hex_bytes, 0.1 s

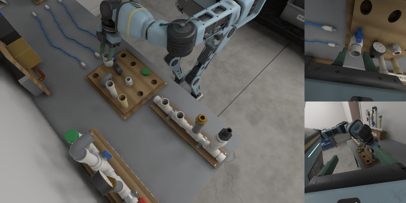R -219 490 871, 43 18 -88, -90 1 -44, 110. L -247 688 594, -32 90 -31, 69 0 -72, 49. Base. Camera 1637, -4 89 45, 100 5 0

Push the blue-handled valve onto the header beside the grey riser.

80080080080080080000080E80282B8008008008E9800800800
